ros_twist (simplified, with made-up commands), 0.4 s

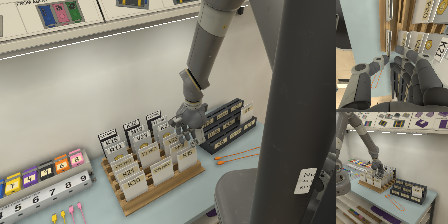R 459 201 184, 14 8 -99, 87 47 16, 13, tips 0 -19 176, 30 17 178, 0 17 178, -30 17 178. Camera -204 263 735, 85 2 -53, -5 -99 -11

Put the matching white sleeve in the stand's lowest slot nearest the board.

twist: {linear: {x: -0.029, y: 0.044, z: -0.013}, angular: {x: -0.01, y: -0.03, z: -0.02}}
gripper: {position: 0.013}
thumb: {thumb_x: 0.000, thumb_y: 0.000, thumb_z: 0.000}
index: {index_x: 0.000, index_y: 0.000, index_z: 0.000}
middle: {middle_x: 0.000, middle_y: 0.000, middle_z: 0.000}
ring: {ring_x: 0.000, ring_y: 0.000, ring_z: 0.000}
